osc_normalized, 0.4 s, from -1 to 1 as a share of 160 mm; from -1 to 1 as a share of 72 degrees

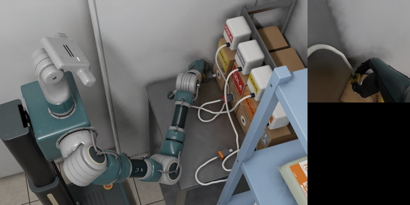R 631 157 59, 69 -7 -72, 10 99 0, 22, tips 15 27 125, 24 63 126, 7 64 125, -11 42 56, -22 42 51. Base. Camera 76 -665 1498, 19 47 -86, 93 -37 0

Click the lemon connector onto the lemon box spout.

[0.029, -0.004, -0.006, 0.000, 0.000, 0.000, 0.84, 0.000, 0.000, 0.000, 0.000, 0.000, 0.000, 0.000, 0.000, 0.000, 0.000, 0.000, 0.000, 0.000, 0.000, 0.000, 0.000, 0.000, 0.000]
